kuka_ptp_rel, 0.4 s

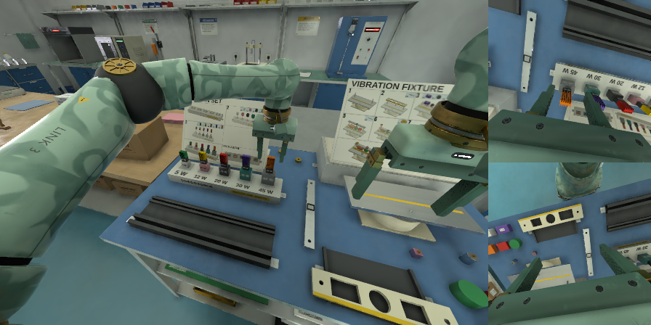R joints 137 43 -103 115 -97 110 -147, 413 -175 238, 0 0 -100, 0 100 0, 110. L joints 118 10 -107 66 144 -103 85, 580 57 157, 0 0 -100, -1 100 0, 55. Torso joints 273. Base. Camera 175 24 457, 74 22 -63, 28 -96 0

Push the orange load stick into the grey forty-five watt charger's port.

R: PTP_REL {A1 0.19, A2 -0.02, A3 0.06, A4 -0.08, A5 0.07, A6 0.18, A7 -0.11}
L: PTP_REL {A1 5.54, A2 4.14, A3 -1.61, A4 13.98, A5 1.32, A6 3.37, A7 6.41}
SET_torso({t1 -1.2})
